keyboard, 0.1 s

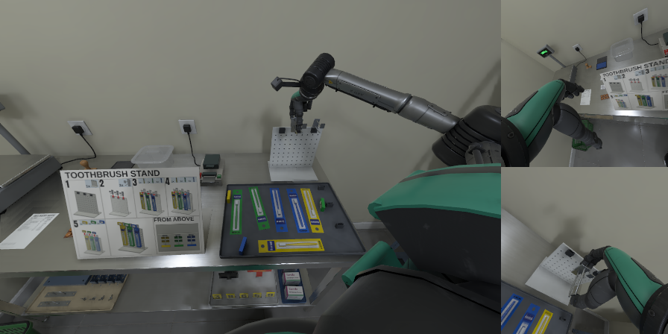R 172 268 603, 10 99 9, -2 -9 100, 64, tips 15 4 125, 24 83 125, 6 83 125, -11 43 56, -22 42 51. L -487 117 152, -1 100 0, 52 0 -85, 96, tips 15 12 123, 21 -106 124, 4 -106 125, -13 -107 122, -28 -104 102. Base. Head -31 39. Camera 602, 0 63 78, 100 0 0

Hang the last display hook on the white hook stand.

R> a6 r4 w21 k1 j1 x15
